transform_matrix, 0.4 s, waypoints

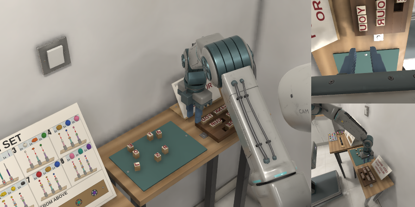R 611 -260 62, 0 0 -100, -100 2 0, 27. Base. Camera -171 533 1056, 59 -48 -64, -65 -76 -3
matrix: -0.019 -1.000 -0.002 0.611 -1.000 0.019 0.000 -0.260 0.001 0.002 -1.000 0.062; gripper: 0.027
base: 0.000 0.000 0.000

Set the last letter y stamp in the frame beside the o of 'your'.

matrix: -0.020 -1.000 -0.002 0.666 -1.000 0.020 0.000 -0.144 0.000 0.002 -1.000 0.054
